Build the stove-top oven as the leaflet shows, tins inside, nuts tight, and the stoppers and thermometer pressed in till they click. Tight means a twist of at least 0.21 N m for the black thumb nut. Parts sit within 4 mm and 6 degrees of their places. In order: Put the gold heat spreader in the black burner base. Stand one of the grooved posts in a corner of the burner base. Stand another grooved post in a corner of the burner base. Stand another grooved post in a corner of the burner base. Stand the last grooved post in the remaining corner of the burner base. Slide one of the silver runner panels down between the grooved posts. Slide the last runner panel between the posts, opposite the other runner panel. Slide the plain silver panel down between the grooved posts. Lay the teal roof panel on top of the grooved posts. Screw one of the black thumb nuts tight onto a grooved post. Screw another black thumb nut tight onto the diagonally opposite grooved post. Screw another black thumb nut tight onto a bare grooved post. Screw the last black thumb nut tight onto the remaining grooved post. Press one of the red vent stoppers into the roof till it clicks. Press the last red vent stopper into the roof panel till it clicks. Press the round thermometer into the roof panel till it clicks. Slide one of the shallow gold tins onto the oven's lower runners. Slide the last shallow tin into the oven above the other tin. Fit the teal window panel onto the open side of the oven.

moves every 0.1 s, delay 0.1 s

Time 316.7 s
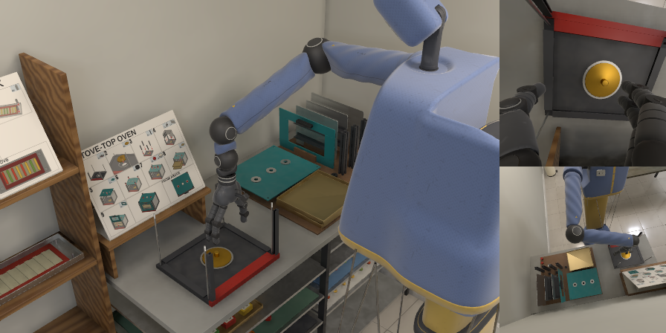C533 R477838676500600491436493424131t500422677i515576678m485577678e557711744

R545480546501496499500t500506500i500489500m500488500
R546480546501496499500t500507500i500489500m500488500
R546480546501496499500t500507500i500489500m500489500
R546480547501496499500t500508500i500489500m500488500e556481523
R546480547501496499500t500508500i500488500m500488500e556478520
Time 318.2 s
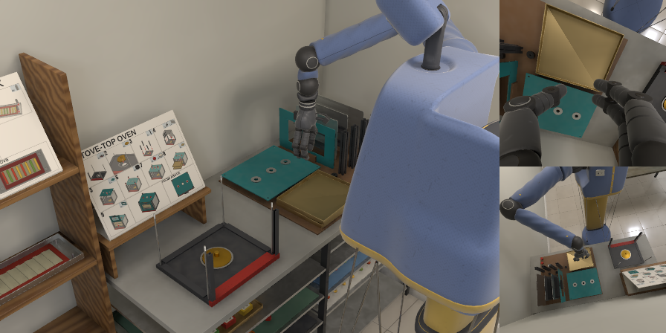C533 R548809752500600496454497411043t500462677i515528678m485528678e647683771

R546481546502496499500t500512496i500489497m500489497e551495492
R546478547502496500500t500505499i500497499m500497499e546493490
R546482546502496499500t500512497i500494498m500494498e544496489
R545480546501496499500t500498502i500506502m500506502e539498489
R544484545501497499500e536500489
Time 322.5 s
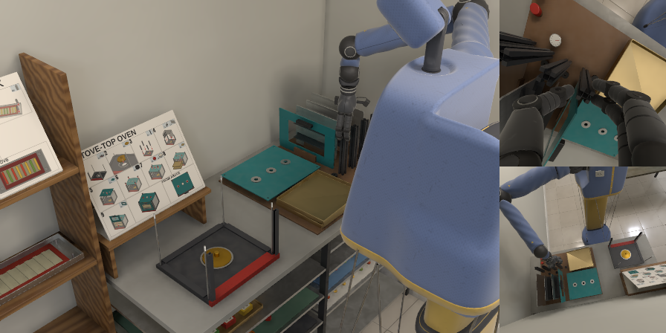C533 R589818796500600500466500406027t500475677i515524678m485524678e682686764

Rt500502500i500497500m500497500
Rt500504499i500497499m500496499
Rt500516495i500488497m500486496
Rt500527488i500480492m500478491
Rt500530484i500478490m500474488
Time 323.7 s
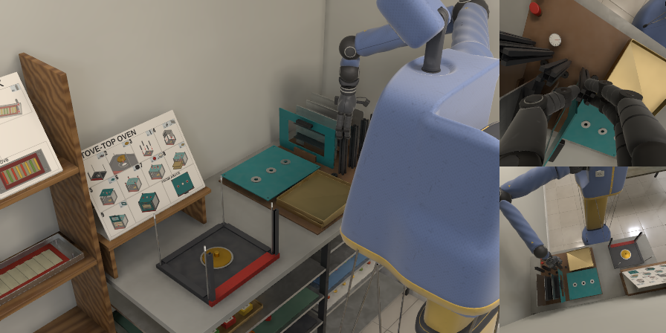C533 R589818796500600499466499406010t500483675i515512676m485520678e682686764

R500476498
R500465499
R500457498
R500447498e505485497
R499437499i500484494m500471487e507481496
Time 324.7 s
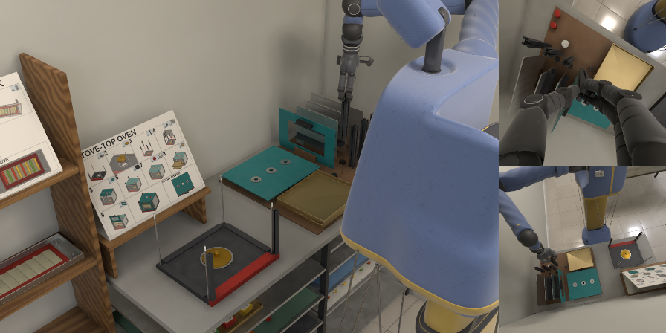C533 R587773795499600500466500406010t500484675i515512677m485520678e689672760

R471462476e477468502
R458468465499499500500e468470504
R448478457e456467505
R445488455e451463503
R444493454499500500500e448464501
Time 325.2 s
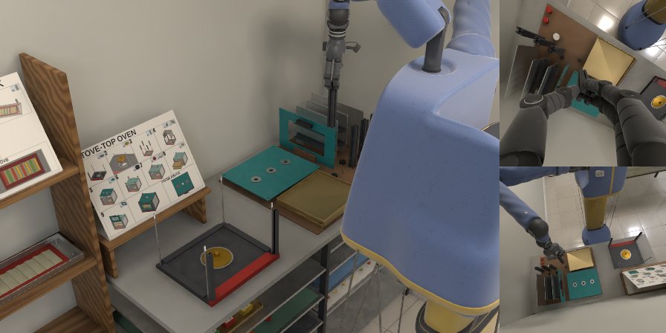C533 R570756781500600500467500406010t500484675i515512677m485520678e675654761

R445494454e448473501
R445495454e448486503
R444495454e446489502
R444496455498499501500i500485493m500470486e447492501
R444495454e445492498
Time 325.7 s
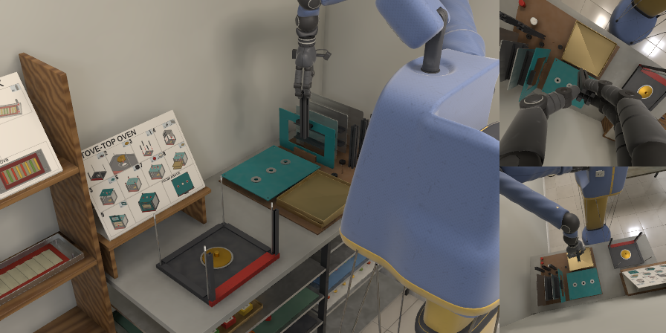C533 R542754758501600499467500406010t500484675i515512677m485520678e646640761

R444496454e444494496
R443495454e443495494
R444495454e443497492
R445495454e443498489
R445496454499500501500e443499486
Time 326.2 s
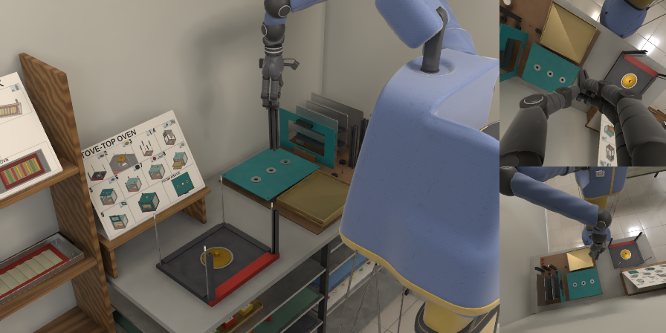C533 R513752735501600498468498405010t500484675i515512677m485520678e615634757

R444495454e444500484
R444495455499499501500e443501481
R445495454e444501478
R445495455e445502476
R445494454e446503473
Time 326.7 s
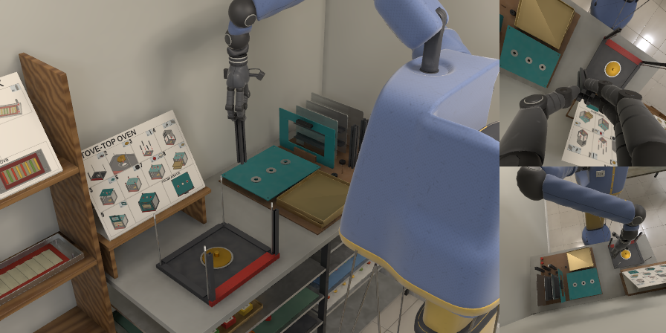C533 R484751711501600497468497405010t500484675i515512676m485520678e583633746

R445495454e446504470
R445496454499500501500t500527486i500486494m500469485e447506467
R444495455e449505464
R445496455e450506461
R445495455500499502500e450507457
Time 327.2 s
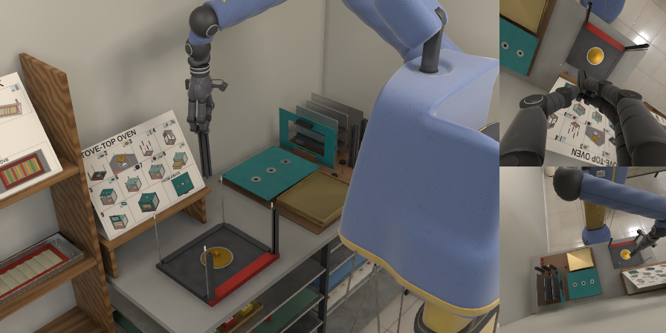C533 R455749688501600495468496405010t500483675i515512677m485520678e555634728

R445496454e451509454
R445496455e452511450
R446499456e454512447
R456512464500500501500
R469525474
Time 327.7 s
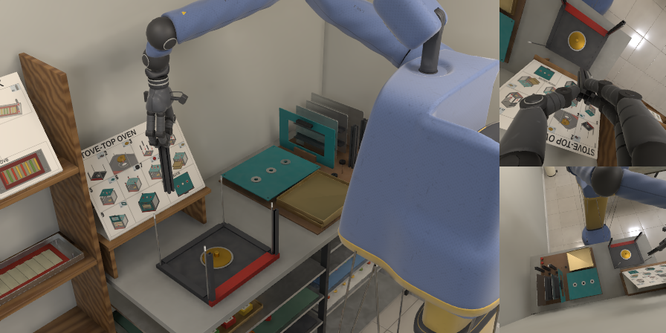C533 R426748665500600495469495405010t500483675i515512677m485520678e530637702

R484530487
R495525496
R501514501
hold
hold
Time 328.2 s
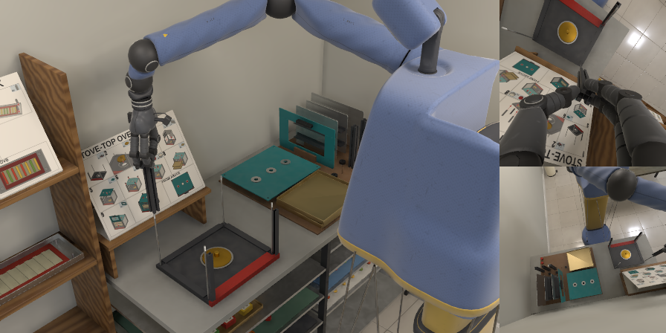C533 R417760657500600495469495405010t500483675i515512677m485520678e521647694

hold
hold
hold
hold
hold
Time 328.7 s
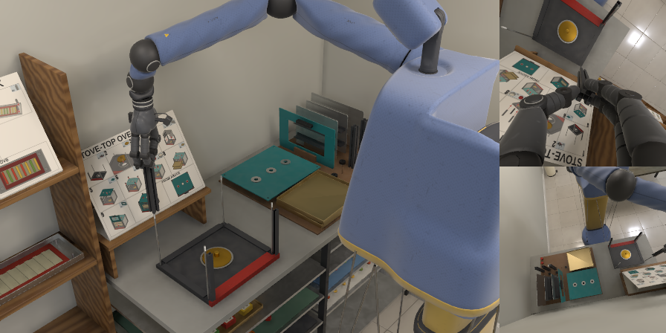C533 R417760657499600495469495405010t500483675i515512677m485520678e521647695

Ri500487495
R503499499
hold
hold
hold
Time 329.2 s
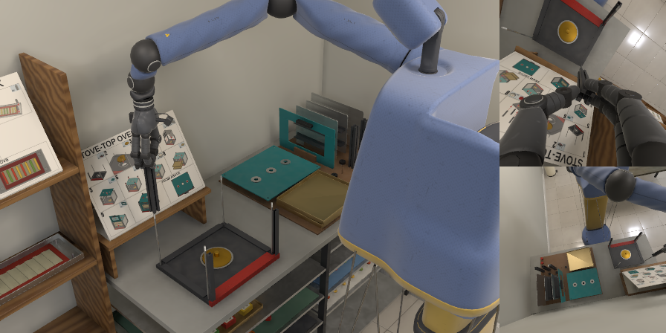C533 R418760658499600495469495405010t500484675i515512677m485520678e521647695

R500500498500502500500
R499502498500504500500
R499504498m500468484
R500504498
R501505498
R501506499
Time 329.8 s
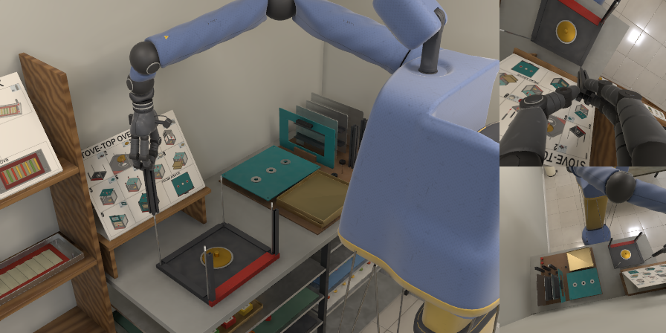C533 R417762657499600495466495406010t500483675i515512677m485520678e521649695

R501506499
R501505499
R501503499
hold
hold
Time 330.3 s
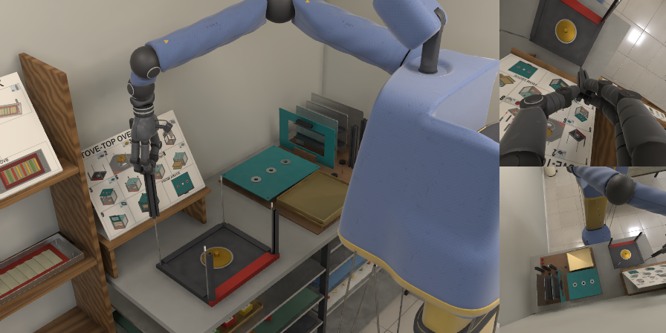C533 R417765657499600495466495406010t500483675i515512677m485520678e520651696

hold
R501508499
R502520499500500501500
R502531499e494520504
R501535499e494521503
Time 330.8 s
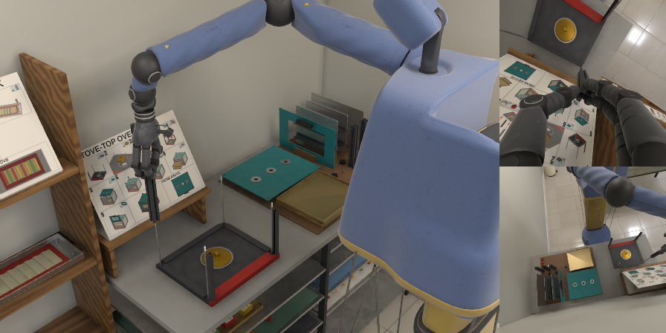C533 R418771657499600495466495406010t500483675i515512677m485520678e520653697

R501540498
R502545498501500501500
R501545498
R501545499
R501546499500500501500e494531498
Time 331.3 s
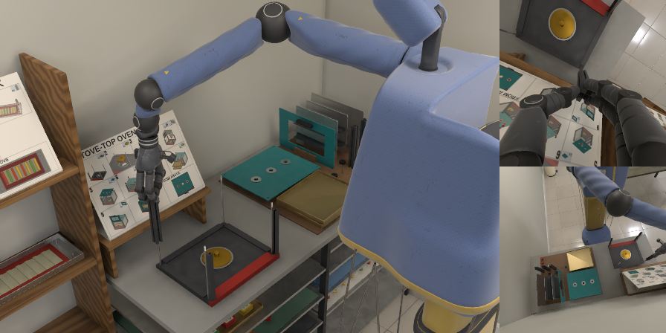C533 R418794657498600495466495406010t500483675i515512677m485520678e516666698

R501544499500500502500
R501537499
R502529499
R501520499
R501513499t500527487i500488496m500467483
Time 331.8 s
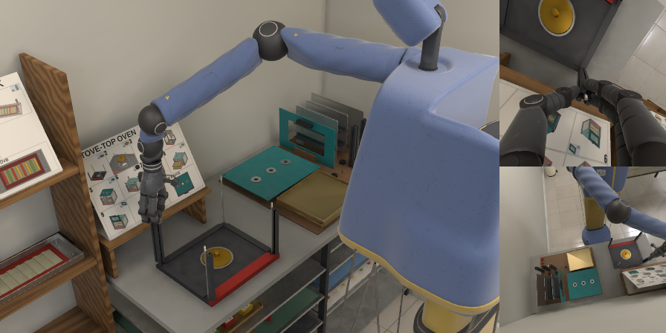C533 R418814657497600495466494406010t500483675i515512677m485520678e514680697

R501506499
hold
hold
Rt500521490i500491496m500475488
Rt500507497i500497499m500491497
Rt500499500i500501500m500501500
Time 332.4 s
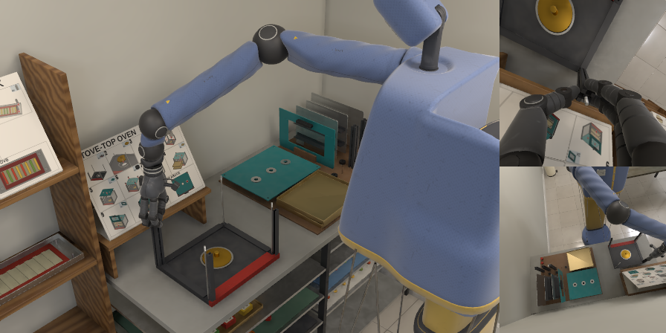C533 R418817657497600495466494406010t500483675i515512677m485520678e514683697

Rt500498500i500502500m500502500
Rt500497500i500504500m500503500
Rt500496500i500505500m500503500
Rt500491501i500513501m500506500
Rt500493501i500513501
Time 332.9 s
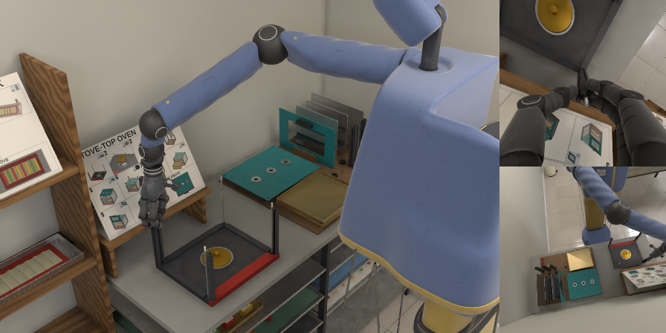C533 R418817657497600495466494406018t500479676i515516677m485524679e514683697

Ri500508501m500502500
Rm500499499
Rt500499500
hold
R501497499
R501487499
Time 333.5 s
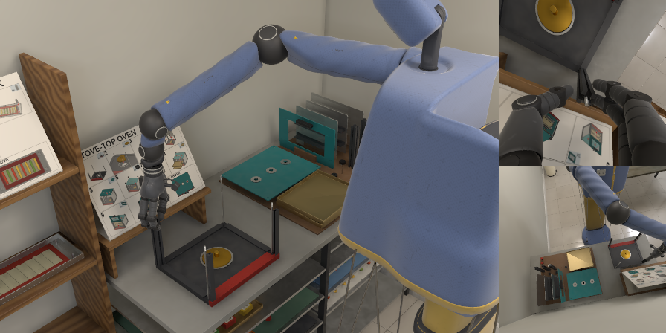C533 R418817657497600495466494406032t500472677i515527678m485527678e514683697

R501474500
R505459503e505474505
R512452507e511466512
R527458520
R542473533500500499500
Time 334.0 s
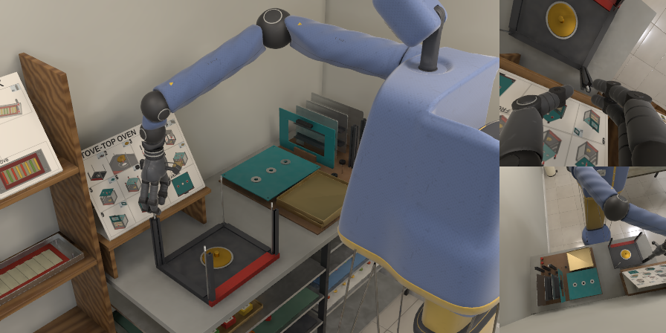C533 R421800659496600496466495406032t500472676i515527678m485527678e517672701

R551487541
R554495543e540489547
R555498543500500499500
R555498542
R554498541e544496540
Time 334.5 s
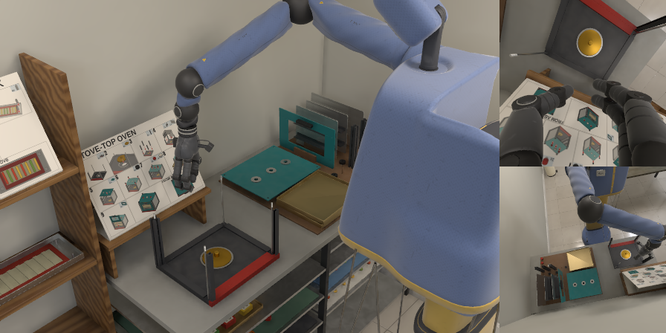C533 R447795681496600496466495406032t500472676i515527678m485527678e537662725

R554498541500500498500e545493536
R553498541e547493534
R553499541e548495532
R553498541e550495530
R554498542e552496528
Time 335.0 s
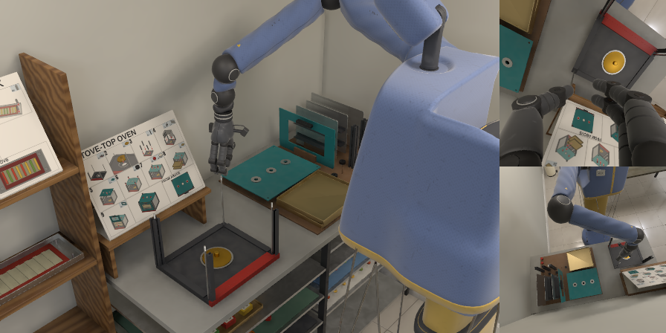C533 R474794704497600496466495406032t500472676i515527678m485527678e563658746

R553498542501500499500e552497525
R553498541e552497522
R553498540e554498520
R553497541500500498500e555498518
R553497541e555500516
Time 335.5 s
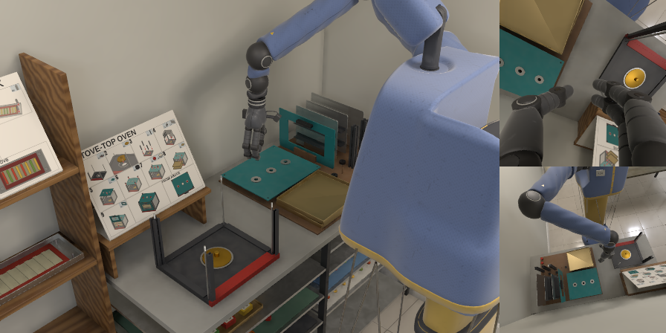C533 R502794727497600497466496406032t500472676i515527678m485527678e592655759

R553497541e555500513
R553498541501500499500e557500511
R553498541e556502508
R552497541e556502506
R552497541e556504504
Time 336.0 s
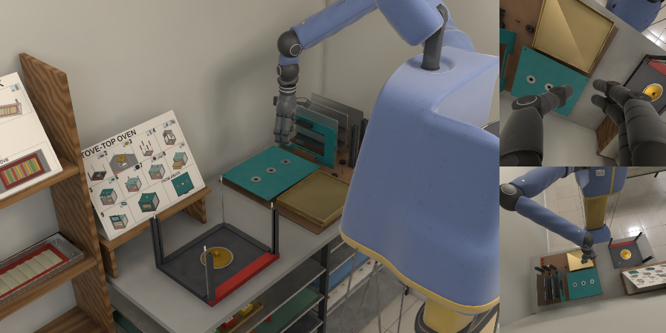C533 R530793750499600497466497406032t500472676i515527678m485527678e623654766

R552497541501500499500e552503501
R553498541e552505499
R552498540e550505497
R551497540501500499500e550514497
R550497540e554532498
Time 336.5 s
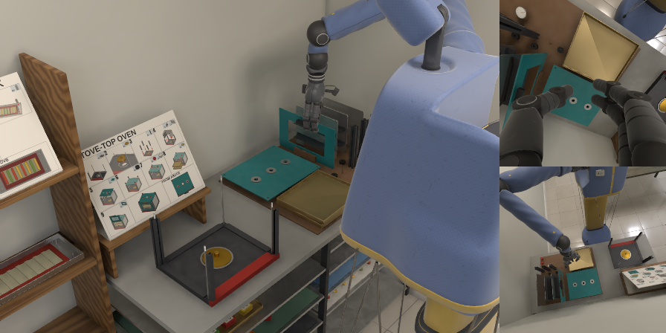C533 R557793772499600497466497406032t500472676i515527678m485527678e652656766

R552498541e554534496
R554498541501500499500
R553497541
R552499541501500498500
R550503540e527508492
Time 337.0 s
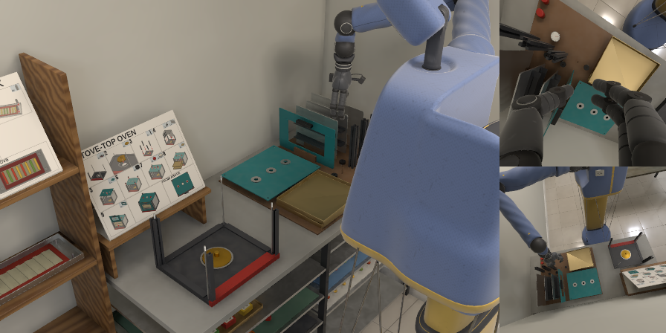C533 R584792795499600498466497406032t500472676i515527678m485527678e679668763

R541516532
R529529522
R515533511
R505527504e498518503
R500514499e499514502
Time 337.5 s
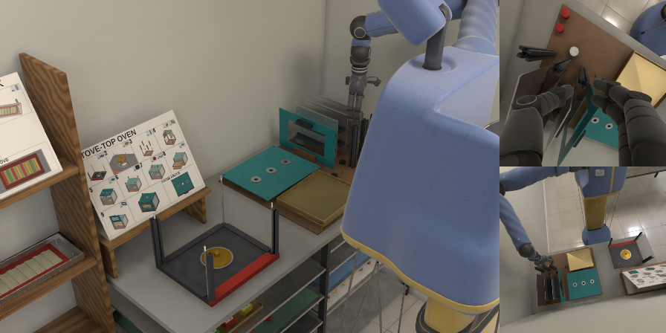C533 R600804808501600497466498406032t500472676i515527678m485527678e688674761

Re500508501
hold
hold
hold
hold
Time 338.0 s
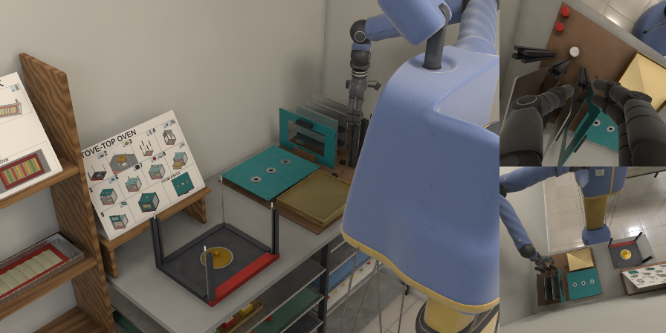C533 R601807808501600498466498406032t500472676i515527678m485527678e688677762

hold
hold
R498498498
hold
hold
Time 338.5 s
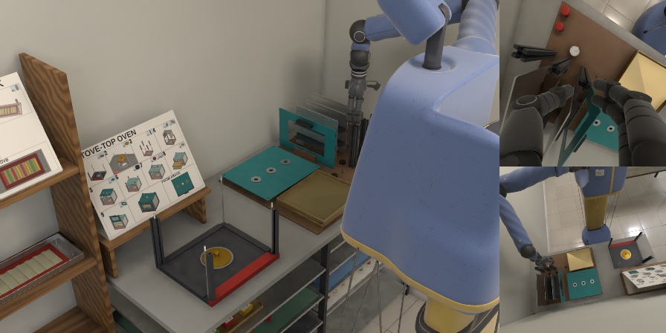C533 R600807808501600498466499406032t500472676i515527678m485527678e688677762

hold
R500505499501500500500e499508501
R500512499e501515501
R501517499501500500500
R500517499
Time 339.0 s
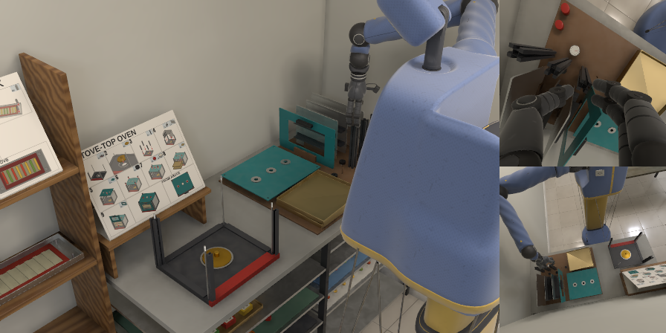C533 R600810808501600499466499406032t500472676i515527678m485527678e688680762

R500516499
R500513498
R500507498
hold
hold
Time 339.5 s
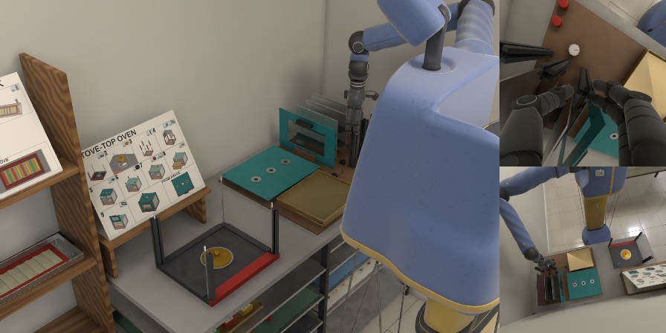C533 R600818808501600499466500406032t500472676i515527678m485527678e686683763

hold
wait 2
Rt500508500i500492500m500493500
Rt500512500i500488500m500489500
Ri500489500m500489500
Rt500505498i500496498m500496499
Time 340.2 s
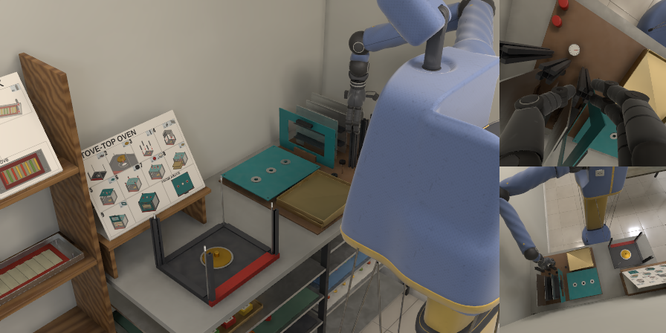C533 R600818808500600499466500406020t500478677i515521678m485522678e686683763

Rt500515492i500490495m500488495
Rt500526486i500483492m500480491
Rt500528485i500482492m500477490
Rt500528486i500484493m500475489
Ri500485494m500474489
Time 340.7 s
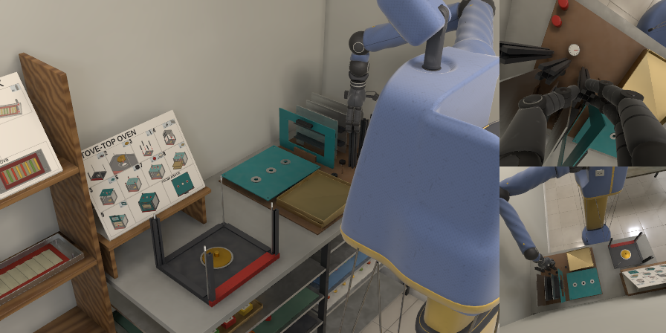C533 R600818808500600499466499406011t500483675i515513676m485520678e686683763

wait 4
R501498499
hold
hold
hold
R500487498i500486494m500473488
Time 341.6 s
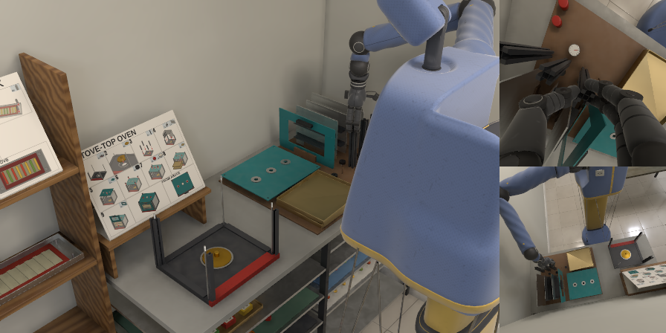C533 R600818809500600499466499406010t500483675i515512676m485520678e686683763

R500475498
R500464499
R500458499e506489497
R500449498e507484496
R499439498
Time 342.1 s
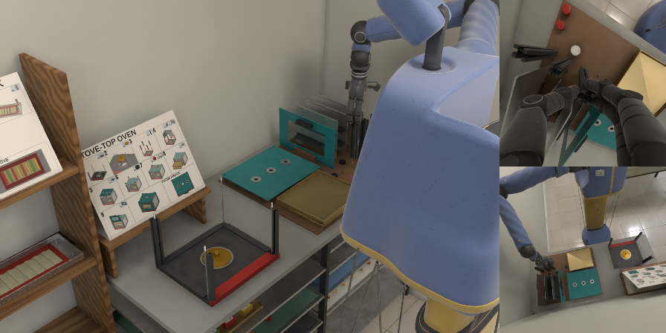C533 R600805809500600500466500406010t500483675i515512676m485520678e690680761

R499433498i500487495
R498432498
R497443497e497482499
R495455495e493478500
R494463495e493474499
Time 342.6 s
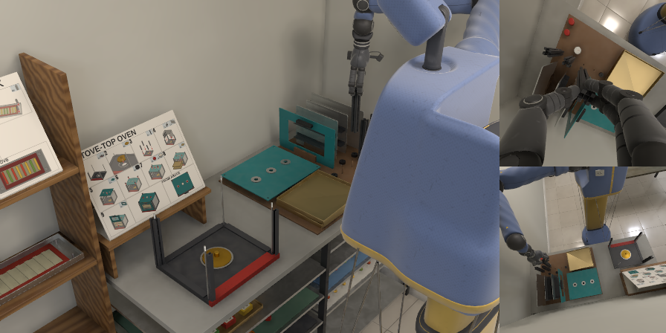C533 R600774808500600500466500406010t500484675i515513676m485520678e695672758

R490462492e491468498
R480456484e485461498
R468452475e478459499
R456459467e469466503
R449473461499500500500t500526487m500472487e464475506
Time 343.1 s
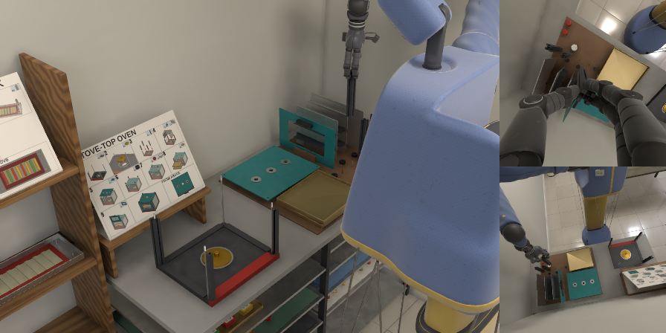C533 R591753803500600500466500406010t500484675i515513676m485520678e689654757

R445487459498499500500e460482508
R444494459e458485508
R444498458e457486507
R444498457499500501500e455489507
R443499456e453491506
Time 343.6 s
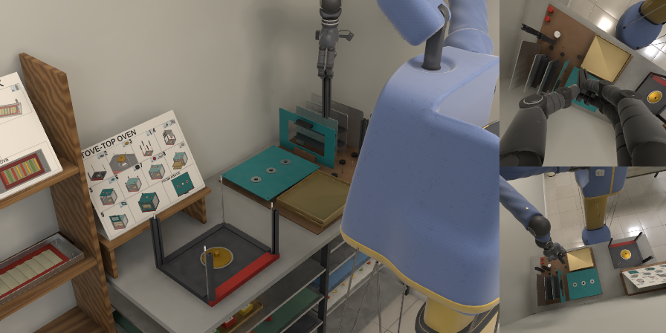C533 R564746782501600499467499406010t500484675i515513676m485520678e668642760

R442498457e451493505
R442499457498499501500i500488496e449493503
R443498457e449494501
R443499458e448495499
R443499458e446495497
